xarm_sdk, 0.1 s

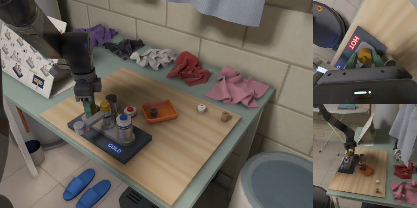R 478 316 78, 0 0 -100, 72 70 0, 46. Base. Camera 119 -284 619, 59 52 -61, 66 -75 1
arm.set_servo_cartesian([478.0, 316.5, 77.9, 179.9, 0.0, 134.1])
arm.set_gripper_position(352)
base.move(0.0, 0.0, 0.0)

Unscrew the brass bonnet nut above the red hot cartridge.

arm.set_servo_cartesian([477.8, 316.5, 77.3, 179.9, 0.1, 107.1])
base.move(0.2, 0.2, 0.0)
